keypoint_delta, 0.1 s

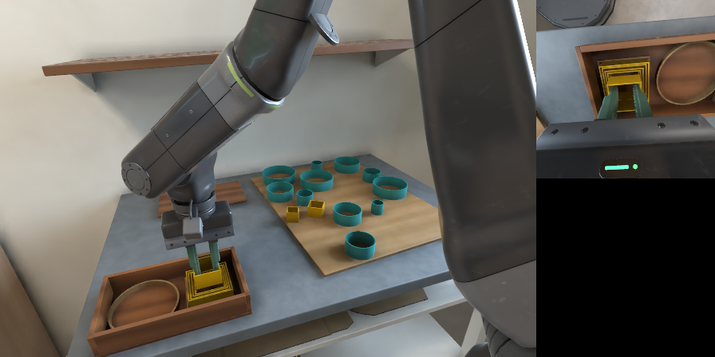R -131 372 424, 0 100 0, -96 0 -29, 22. Base. Camera 437, -2 42 91, 100 5 0

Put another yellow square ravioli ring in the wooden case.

R500506500505500501496500498
